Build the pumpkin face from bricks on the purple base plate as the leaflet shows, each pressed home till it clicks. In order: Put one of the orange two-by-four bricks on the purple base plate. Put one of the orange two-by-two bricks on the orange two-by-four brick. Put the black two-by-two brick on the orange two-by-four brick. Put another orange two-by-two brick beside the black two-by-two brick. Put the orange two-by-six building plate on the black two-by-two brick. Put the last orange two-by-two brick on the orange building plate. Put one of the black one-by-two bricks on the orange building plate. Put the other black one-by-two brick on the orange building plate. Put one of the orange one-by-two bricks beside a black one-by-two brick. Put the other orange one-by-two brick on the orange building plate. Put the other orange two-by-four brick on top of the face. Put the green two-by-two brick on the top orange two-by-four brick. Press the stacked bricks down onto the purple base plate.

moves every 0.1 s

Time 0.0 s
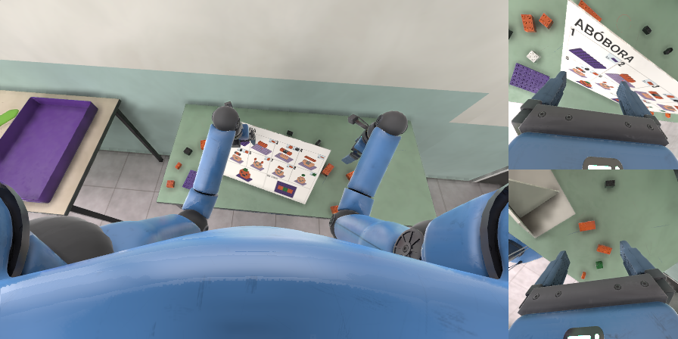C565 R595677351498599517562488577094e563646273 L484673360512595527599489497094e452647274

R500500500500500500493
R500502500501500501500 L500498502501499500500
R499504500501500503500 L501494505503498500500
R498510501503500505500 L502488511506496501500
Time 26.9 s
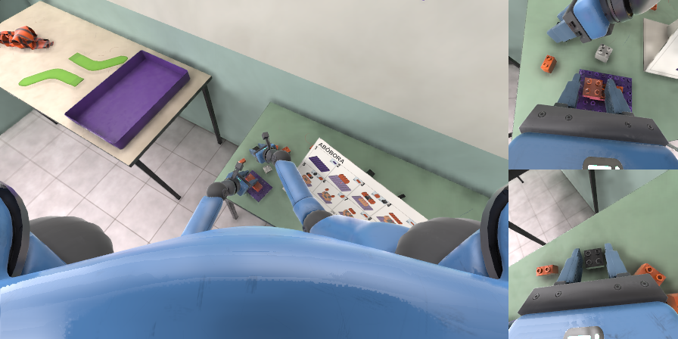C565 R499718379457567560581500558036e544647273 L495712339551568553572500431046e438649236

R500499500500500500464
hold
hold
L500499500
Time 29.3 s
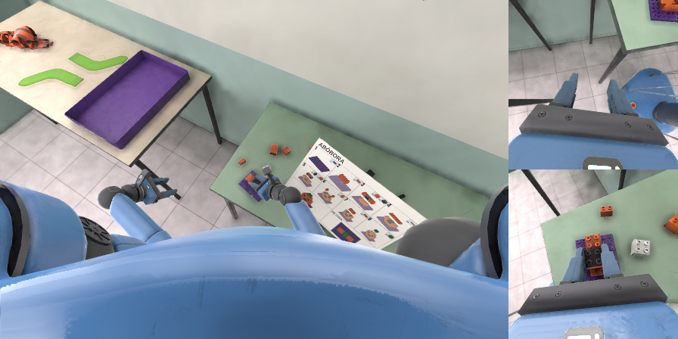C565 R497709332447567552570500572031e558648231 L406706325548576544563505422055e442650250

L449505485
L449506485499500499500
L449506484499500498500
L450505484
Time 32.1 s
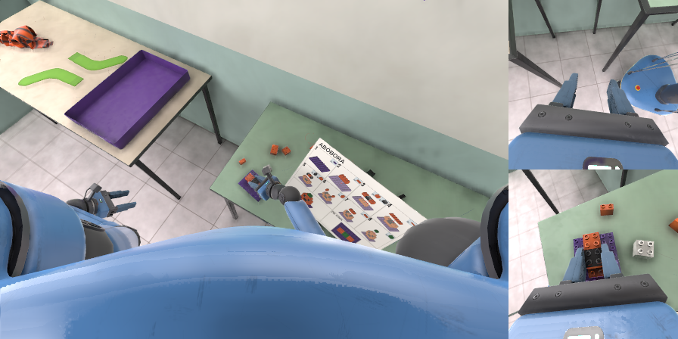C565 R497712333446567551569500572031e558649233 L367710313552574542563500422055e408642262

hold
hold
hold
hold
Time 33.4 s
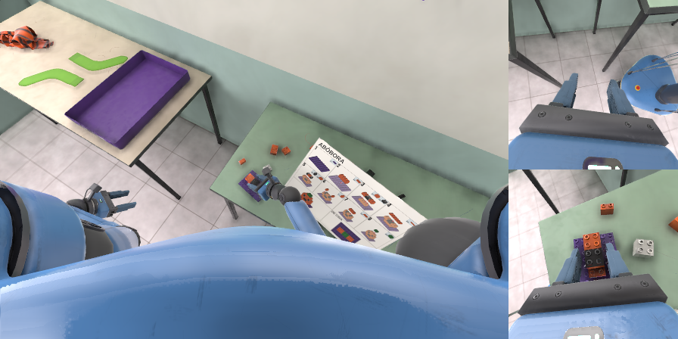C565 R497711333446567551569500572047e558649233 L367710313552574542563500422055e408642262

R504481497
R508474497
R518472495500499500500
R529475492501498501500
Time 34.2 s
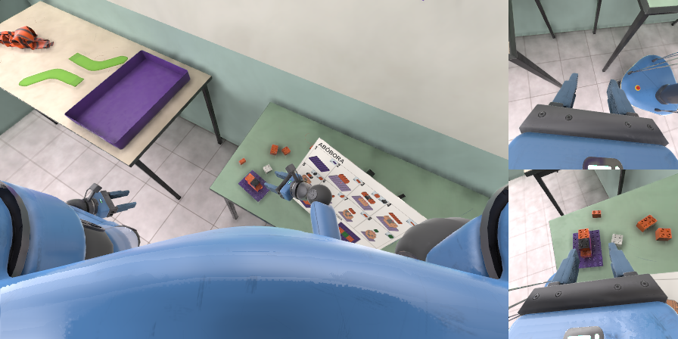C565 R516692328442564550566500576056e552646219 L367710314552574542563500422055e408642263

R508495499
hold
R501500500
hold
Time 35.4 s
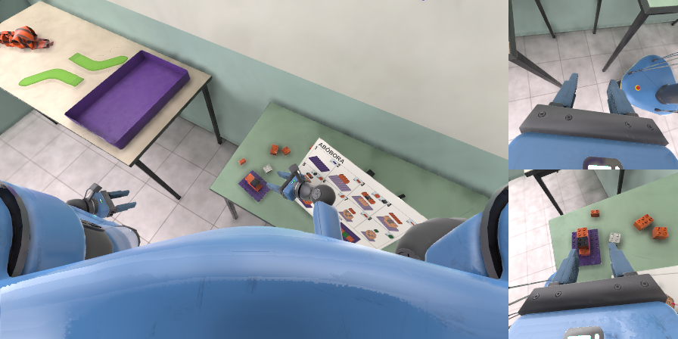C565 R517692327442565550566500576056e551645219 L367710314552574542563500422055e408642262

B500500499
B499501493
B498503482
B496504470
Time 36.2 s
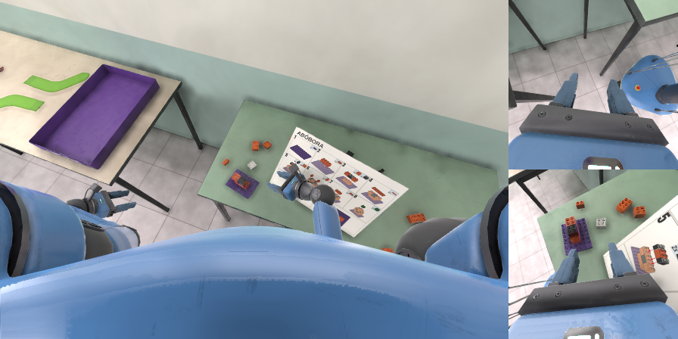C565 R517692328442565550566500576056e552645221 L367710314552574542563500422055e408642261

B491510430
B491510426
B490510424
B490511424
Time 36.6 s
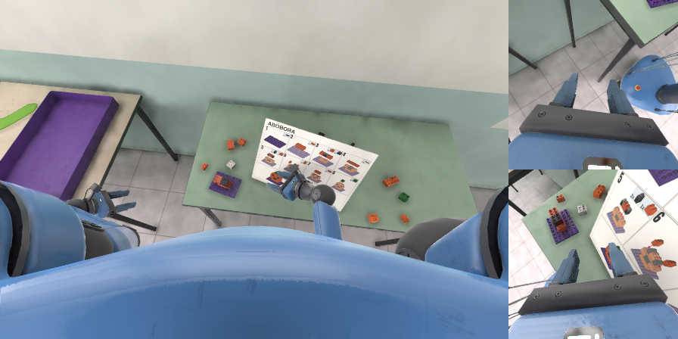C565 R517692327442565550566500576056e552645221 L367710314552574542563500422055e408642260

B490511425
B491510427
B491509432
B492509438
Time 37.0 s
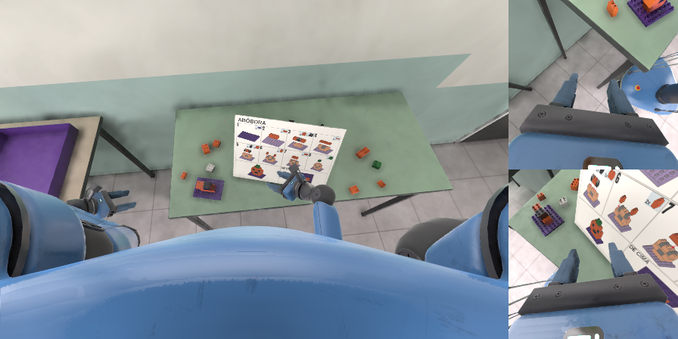C565 R517692327442565550566500576056e552645220 L367710314552574542563500422055e408642261

B493508446
B494506455
B495504465
B497503476
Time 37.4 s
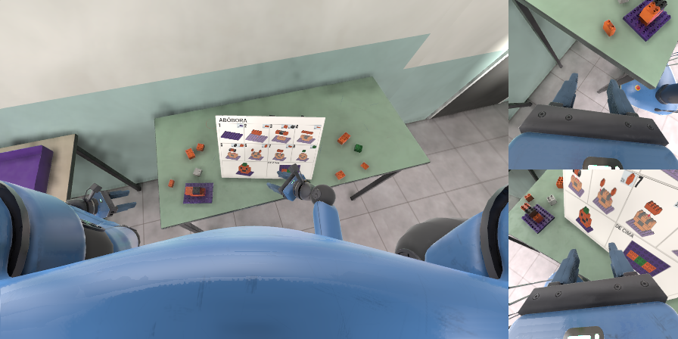C565 R517692328442565550566500576056e551645219 L367710314552574542563500422055e408642262

B498502486
hold
hold
hold
hold
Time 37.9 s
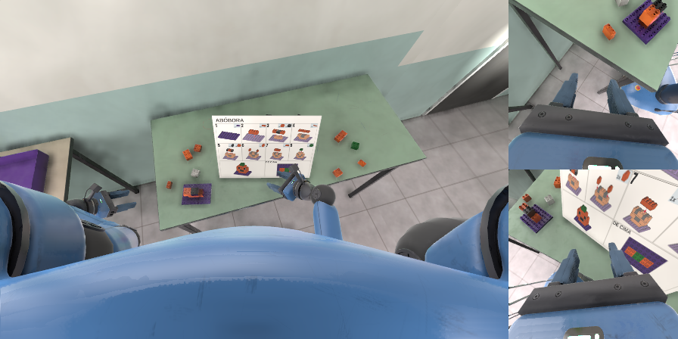C565 R517692327442565550566500576056e551645219 L367710314552574542563500422055e408642262

R506501501
R513503503500501499500 L500499501
R524507507499502498500
R534510510499503498500
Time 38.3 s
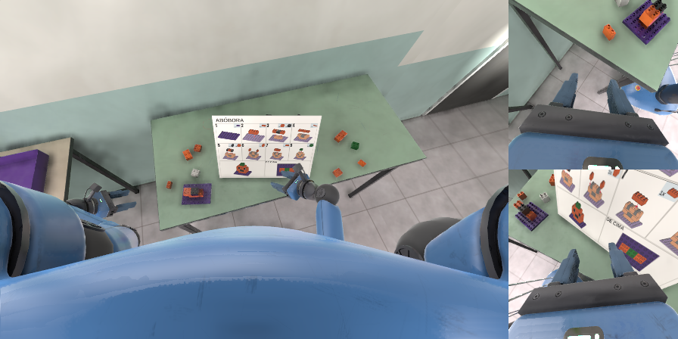C565 R523694329444566550567500575056e548646220 L367710314552574542563500422055e408642263

R542511512499504498500
R548512512499505498500
R550511512500505498500 L500500500
R550510512500506499500
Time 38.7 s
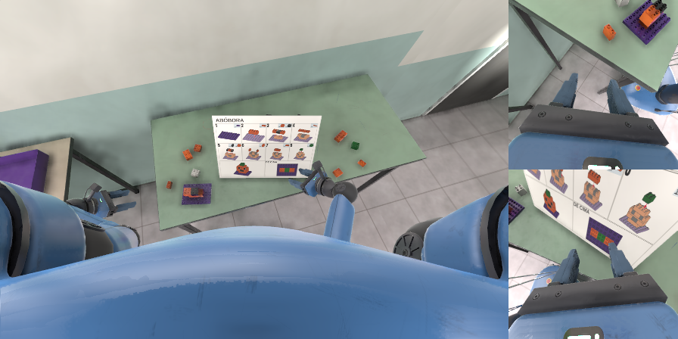C565 R543699334449567554571499570056e543648229 L367710314552574542563500422055e408642262

R550510513500506500500
R550510513501506500500
R550509512501507501500
R550509512501508501500
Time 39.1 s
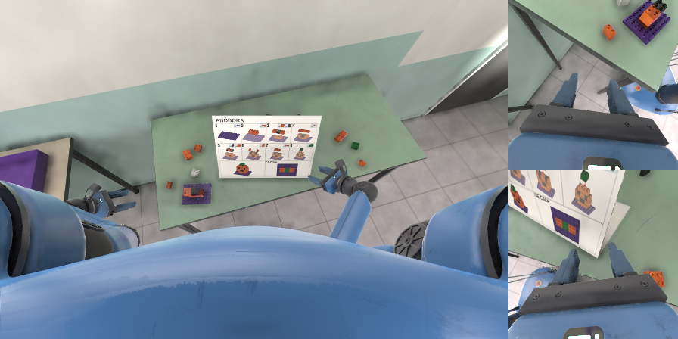C565 R566703339453566559578499563056e546650242 L367710314552574542563500422055e408642262

R551508512501508502500
R550508511501507502500
R545507510502506501500
R539506509502506501500
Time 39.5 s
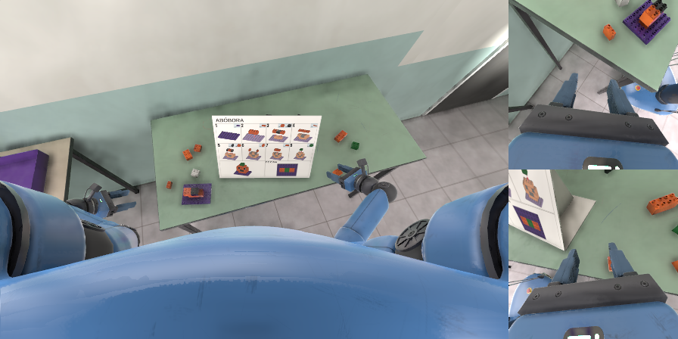C565 R587707344458563566584500554056e555650253 L367710314552574542563500422055e408642262

R528504507
R517502504500503500500
R507501501
hold
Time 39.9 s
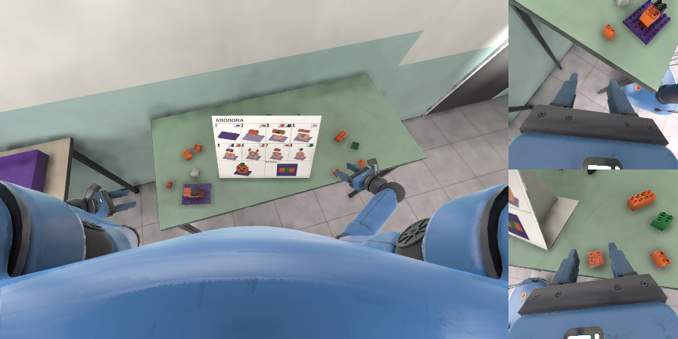C565 R596708346460562568586500550056e560650256 L367710314552574542563500422055e408642262

R500500500
hold
R500501500
R498505502
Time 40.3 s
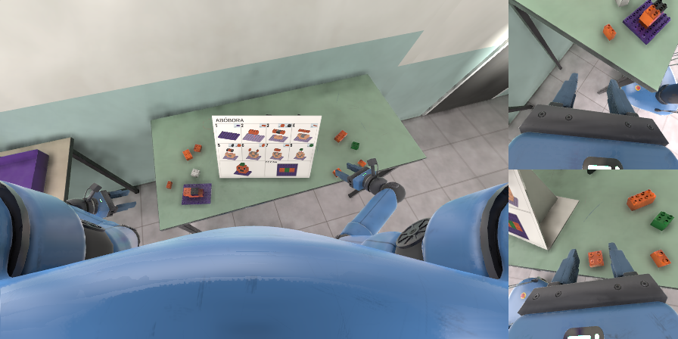C565 R596708346461562568587500550056e561650257 L367710314552574542563500422055e408642262

R497509505500499500500
R496514507
R496518507
R497516505
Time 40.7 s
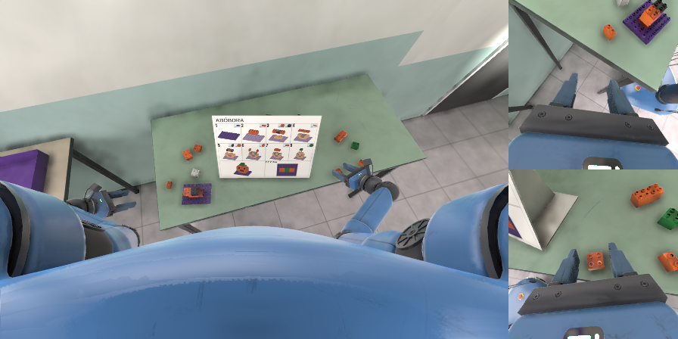C565 R594714349460562568586500551056e563649259 L367710314552574542563500422055e408642262

R498511503
R499506501
hold
hold
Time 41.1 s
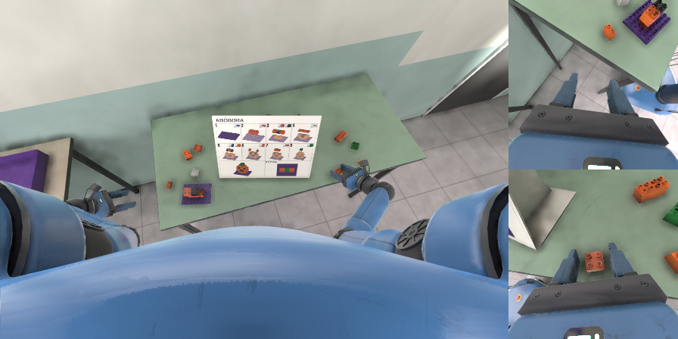C565 R594717350460562568586500551056e564649260 L367710314552574542563500422055e408642263

R500499500500500500460
R500500500500500500460
R500500500500500500460
hold
R500499500500500500460
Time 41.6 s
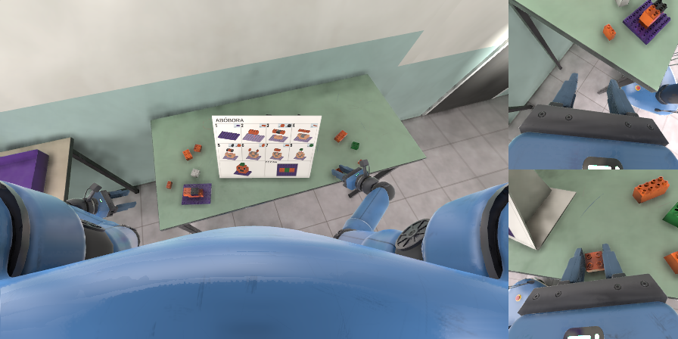C565 R594717350460562568586500551031e564649260 L367710314552574542563500422055e408642262

R500500500500500500469
R500499499
R500494500
R500488500
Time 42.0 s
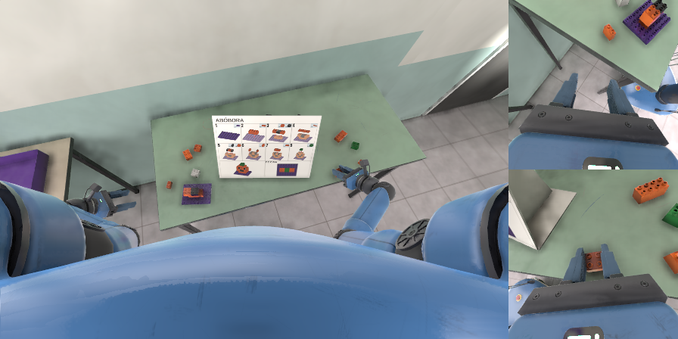C565 R594716350460562568586500551030e563649260 L367710314552574542563500422055e408642262

R499479500500499500500
R495474498500498500500
R484479494499497499500
R472486491499494499500
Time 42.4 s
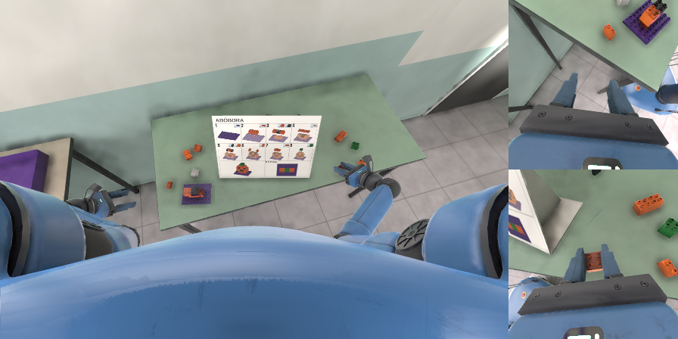C565 R591707348459563566585500553030e559650256 L367710314552574542563500422055e408642262

R460490487499492499500
R453491484498490498500
R450492483498489498500
R450492483498489498500
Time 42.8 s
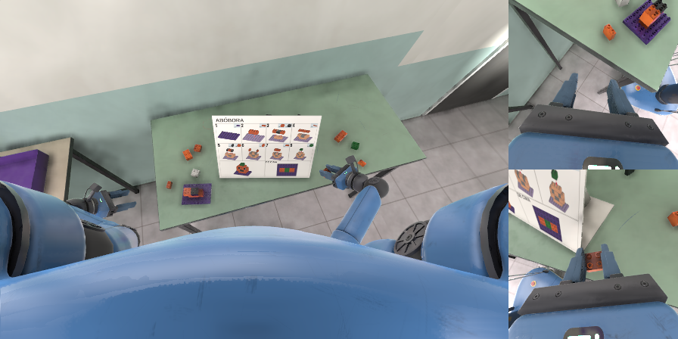C565 R571703342452566558576499565030e550650247 L367710314552574542563500422055e408642262

R450492485498490498500
R450494486499490499500
R449495487499489500500
R448496489499489500500
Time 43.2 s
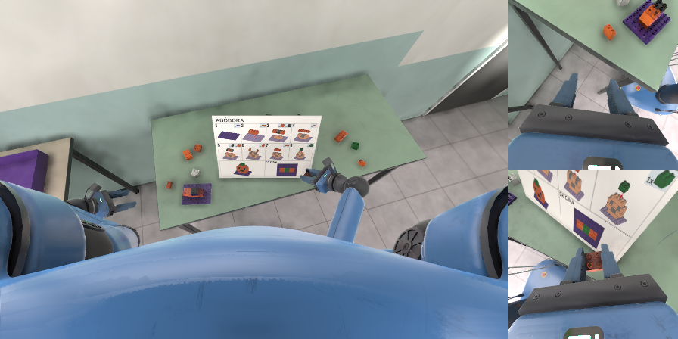C565 R548700336446569548565499576030e545649237 L367710314552574542563500422055e408642263

R448497491500490500500
R448498492501490501500
R447499492501490502500
R447500493501490502500
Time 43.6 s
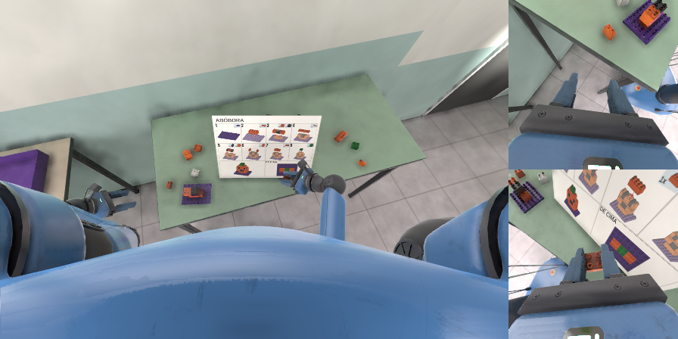C565 R525699332439569539553499585030e548649231 L367710314552574542563500422055e408642263

R447500495500490502500
R447500495500490502500
R447500495501489502500
R448500495501489502500
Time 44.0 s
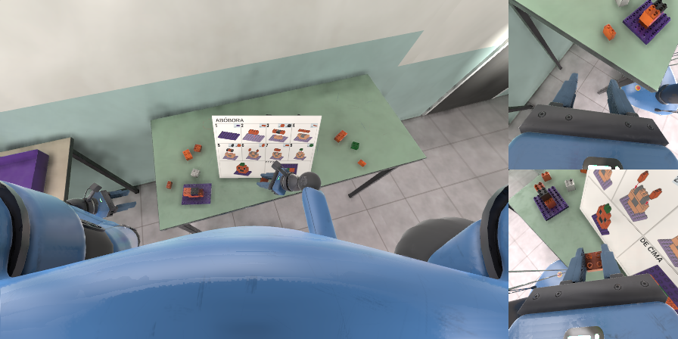C565 R501700329432567529539499592030e553649234 L367710314552574542563500422055e408642262

R447500495500490502500
R447500495500490503500
R447500495500490503500
R447500495500490502500
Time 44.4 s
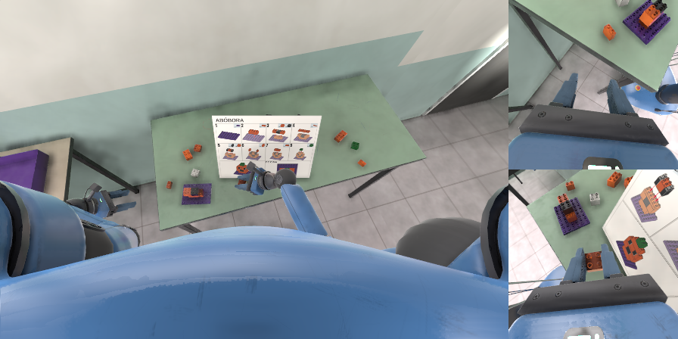C565 R478700327426565519524499597030e553650243 L367710314552574542563500422055e408642263

R447500495500490502500
R448500495500490502500
R448500495500490502500
R449500495500490502500
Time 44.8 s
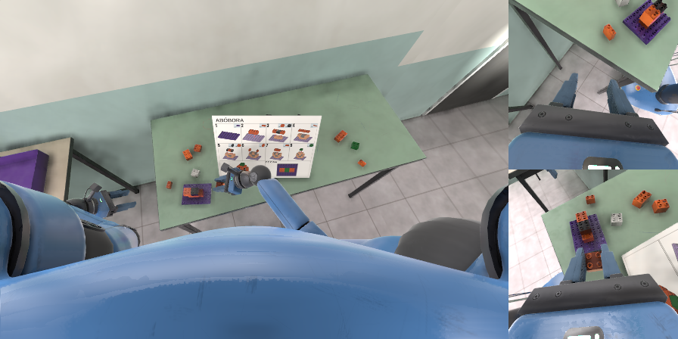C565 R455700324423563507509500600030e546650256 L367710314552574542563500422055e408642262

R454501496500492501500
R463503497499493501500
R477510498499495501500
R489515500
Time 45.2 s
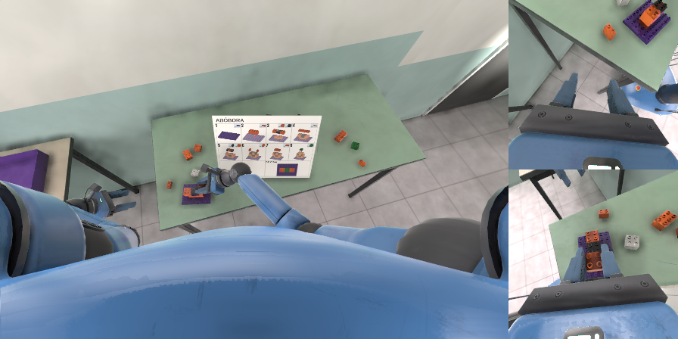C565 R439703322422562498498500600030e537648265 L367710314552574542563500422055e408642262

R497515500
R500512500
R500507500
hold
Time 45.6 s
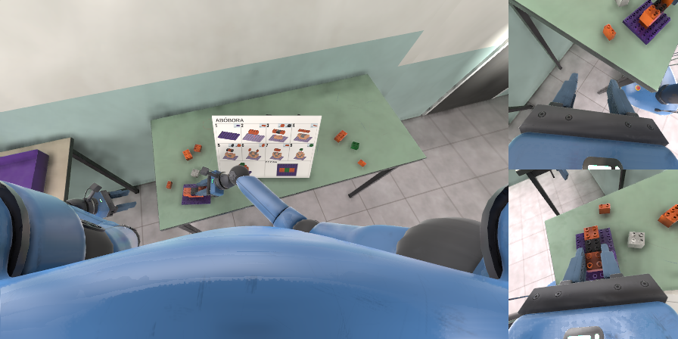C565 R438708322421562498498500600030e535647267 L367710314552574542563500422055e408642262

hold
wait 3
R501499500
hold
hold
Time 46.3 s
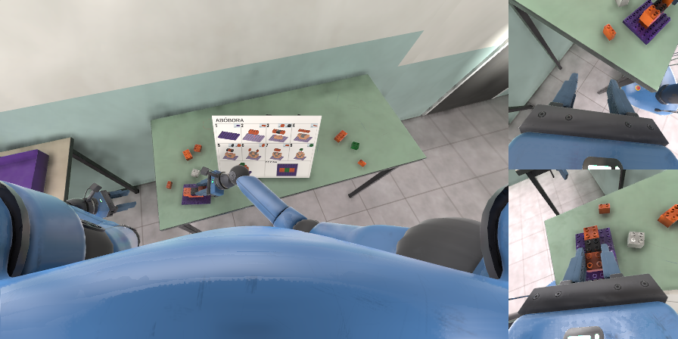C565 R438708322422562498498500600030e535647267 L367710314552574542563500422055e408642263

hold
R498502500500499500500
R496504499
R497504499501499500500
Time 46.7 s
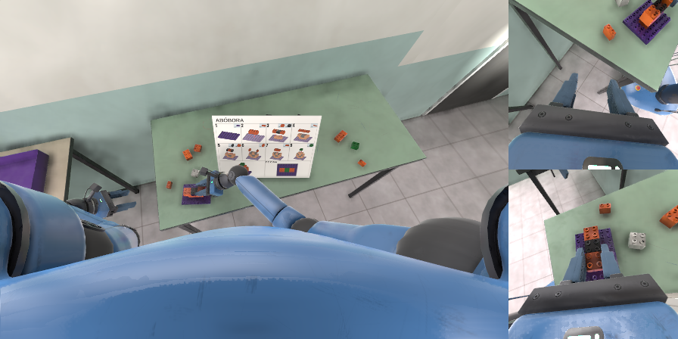C565 R437709322422562497497500600030e534647268 L367710314552574542563500422055e408642262

R499504499
R500503500
R500503500
R500504500
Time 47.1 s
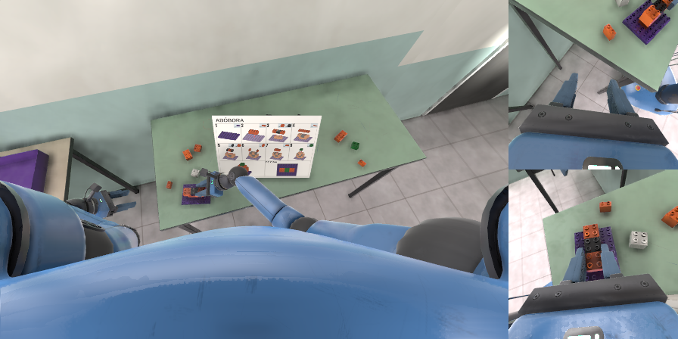C565 R437710322422562497496500600030e533646268 L367710314552574542563500422055e408642263

R500506500
R498510500499500499500
R498513499499500497500
R499514498
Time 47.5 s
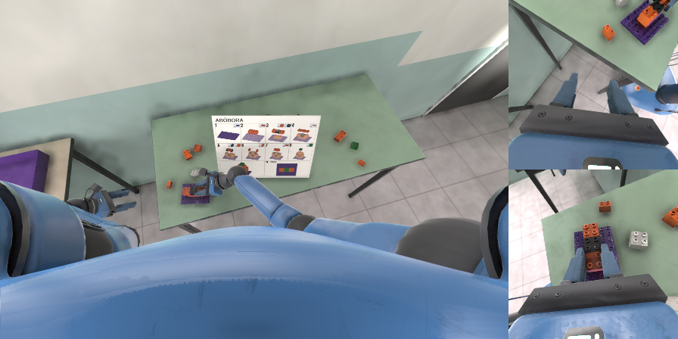C565 R435711324421562497496500600030e531646271 L367710314552574542563501422055e407642264

hold
R501508498500500499500
R503503498500500500500
R503502498
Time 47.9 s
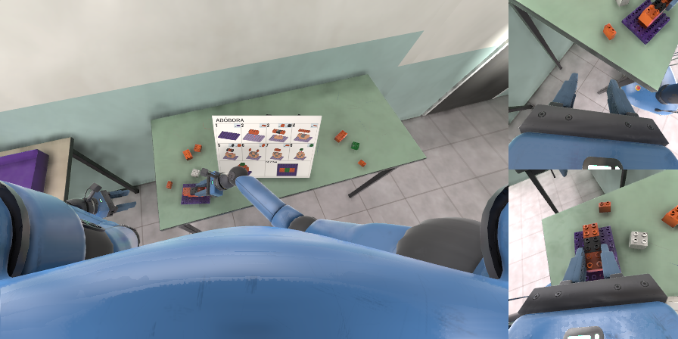C565 R437711322421561497497500600030e533646269 L367710314552574542563500422055e408642262

R502501498
hold
hold
hold
hold
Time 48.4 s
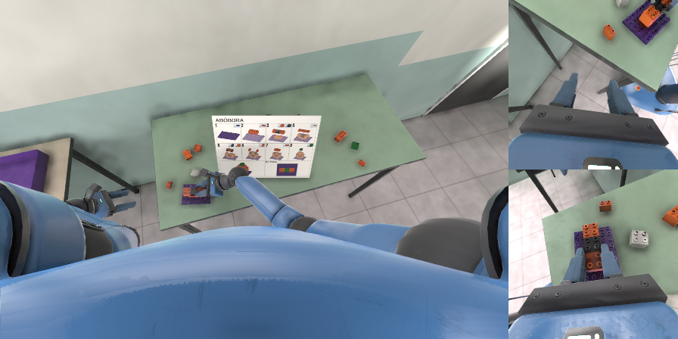C565 R436711322421561497497500600030e533646269 L367710314552574542563500422055e408642263

R500501500500500500516
hold
hold
hold
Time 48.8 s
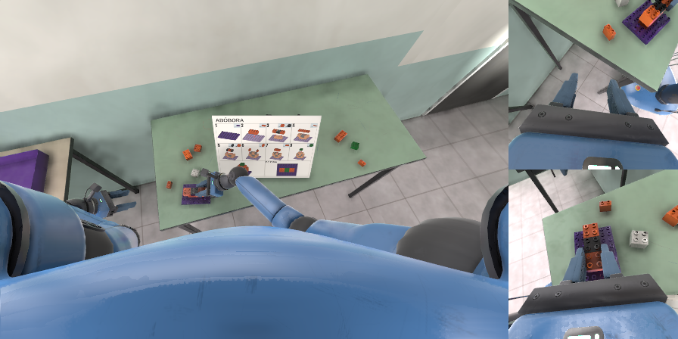C565 R437711322421561497496500600034e533646269 L367710314552574542563500422055e408642263

hold
R500500500
hold
R501496500
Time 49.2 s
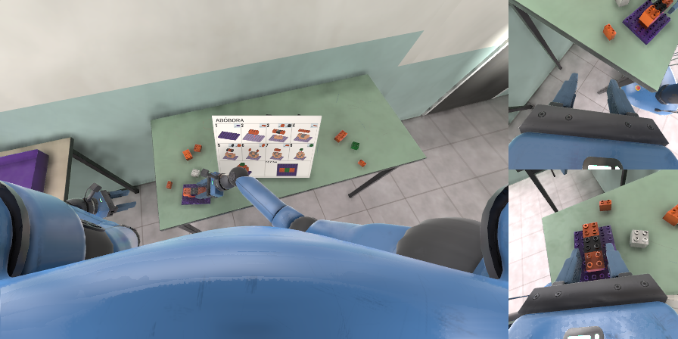C565 R437711322421562497496500600046e533646268 L367710314552574542563500422055e408642262

R502490500
R505484500 L500500500
R509479499500502499500
R518480498500505499500
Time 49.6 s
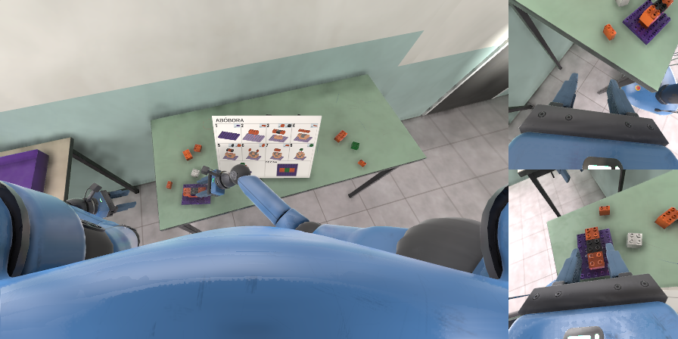C565 R440704322422562499499500600046e536648265 L367710314552574542563500422055e408642262

R531487496500508500500
R541492494500511500500
R547493492500513500500
R550493492500514500500
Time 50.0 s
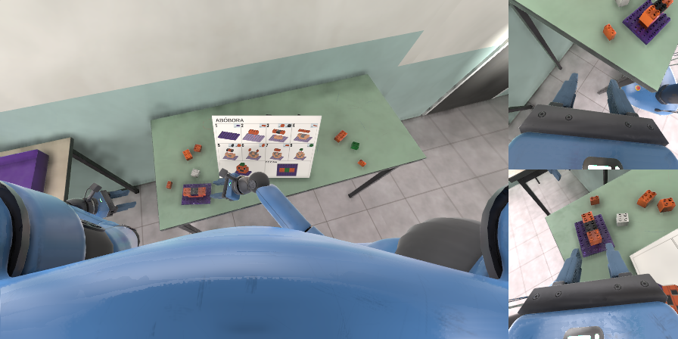C565 R459700319423563513516500599046e549650251 L367710314552574542563500422055e408642263

R550494493500514500500
R550494493500514499500
R551494493500514499500
R551494493500514499500
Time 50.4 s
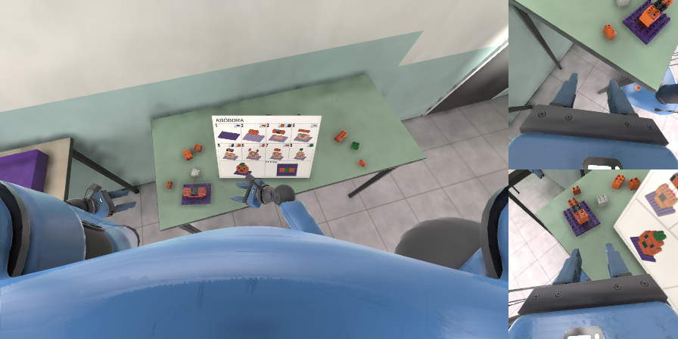C565 R481697316428563528537500593046e561648232 L367710314552574542563500422055e408642262

R551494493500514499500
R551493493500514500500
R551493492500514500500
R548494493500513499500
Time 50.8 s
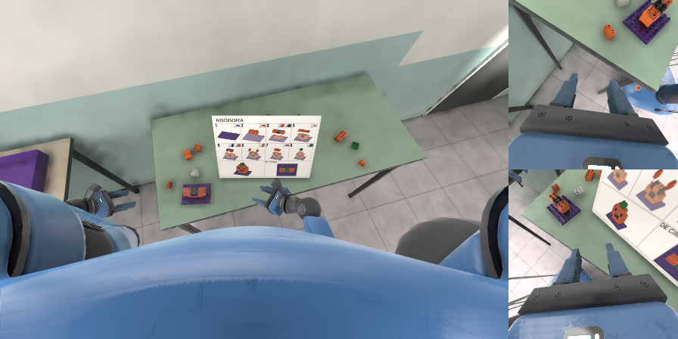C565 R504693312436564542555500583046e561642213 L367710314552574542563500422055e408642263

R543496494499512499500
R534497496499510500500
R522498498500506500500
R511499499500503499500
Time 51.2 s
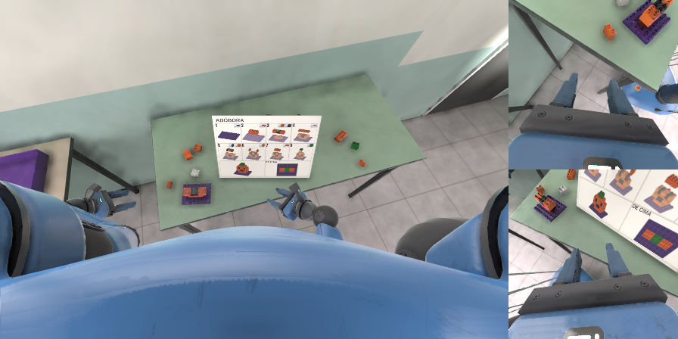C565 R517692310442564550565501576046e552638203 L367710314552574542563500422055e408642263

R505500500
hold
hold
hold
B501500497
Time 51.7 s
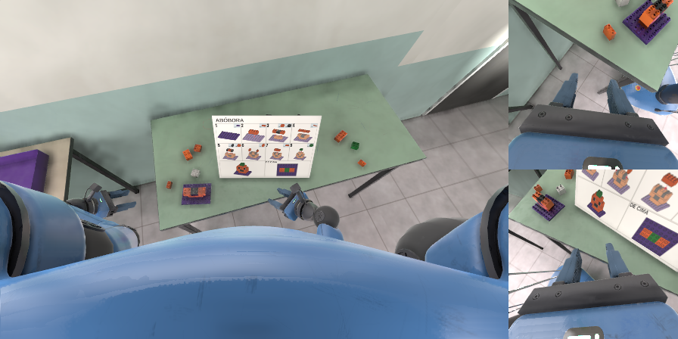C565 R517692310442565550565500576046e551638203 L367710314552574542563500422055e408642263

B502502489
R500500500 B505504477
B508505465
B510507455
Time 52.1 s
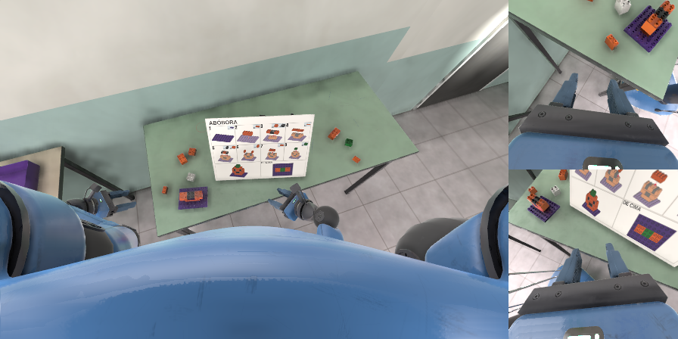C565 R517692310442565550565500576046e551638203 L367710314552574542563500422055e408642263

B511508447
B513509440
B515510433
B516511428
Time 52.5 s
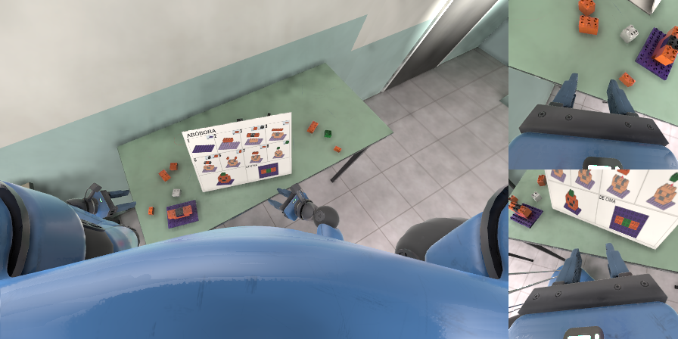C565 R517692310442565550565500576046e551638203 L367710314552574542563500422055e408642263

B516511425
B517510424
B517510424
B516511426
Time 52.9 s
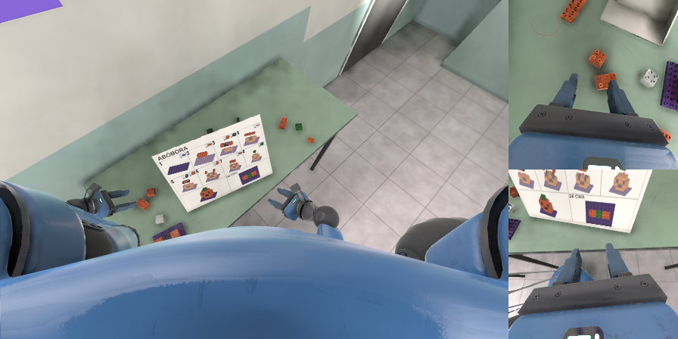C565 R517692310442565550565500576046e552638203 L367710314552574542563500422055e408642263

B515510431
B514509436
B512508443
B510507452
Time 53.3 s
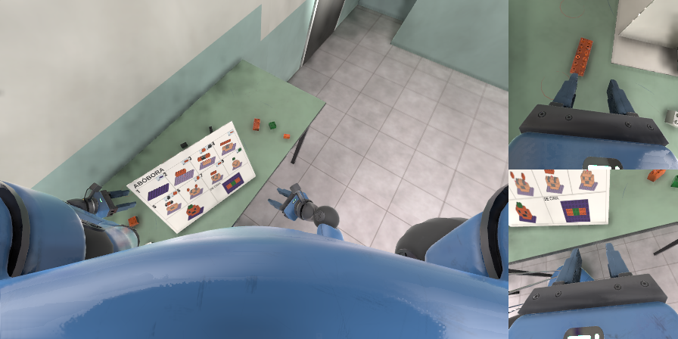C565 R517692310442565550565500576046e551638202 L367710314552574542563500422055e408642262

B508506461
L500499499 B506505471
B503503483
hold
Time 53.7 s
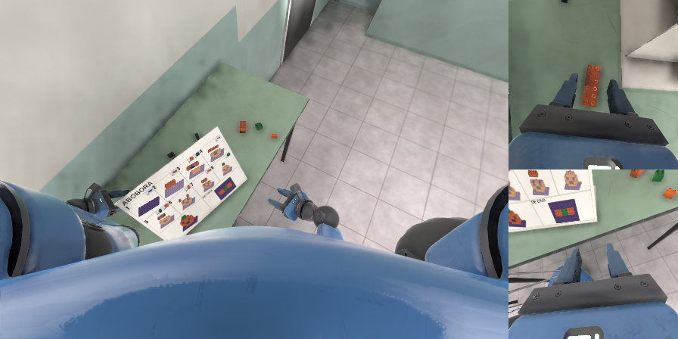C565 R517692310442565550565500576046e551638202 L367710314552574542563500422055e408642262

hold
hold
hold
hold
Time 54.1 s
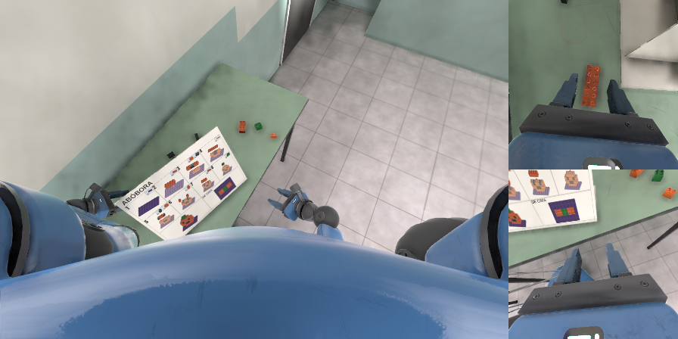C565 R517692310442565550565500576046e551638203 L367710314552574542563500422055e408642263

L500501501
L502505501
L503510502
L505515504
